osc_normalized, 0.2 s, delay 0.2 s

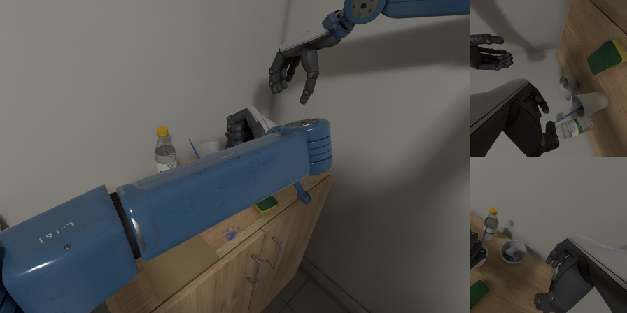R 762 -500 1118, 1 0 -100, 100 0 1, 79, tips 21 16 177, 30 117 178, 6 117 178, -18 118 173, -39 121 155. L 761 -238 1009, 74 42 -52, -49 87 -1, 10, tips 25 -44 155, 25 -90 156, 9 -62 105, -14 -57 94, -30 -55 84. Camera 369 98 1362, 58 -57 -58, -67 -74 6

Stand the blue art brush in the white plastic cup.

[-0.001, -0.003, 0.000, 0.000, 0.000, 0.000, -0.16, 0.000, 0.000, 0.000, 0.000, 0.000, 0.000, 0.000, 0.000, 0.000, 0.000, 0.000, 0.000, 0.000, 0.000, 0.000, -0.110, 0.060, 0.138, 0.000, 0.000, 0.000, 0.85, 0.000, 0.000, 0.000, 0.000, 0.000, 0.000, 0.000, 0.000, 0.000, 0.000, 0.000, 0.000, 0.000, 0.000, 0.000]
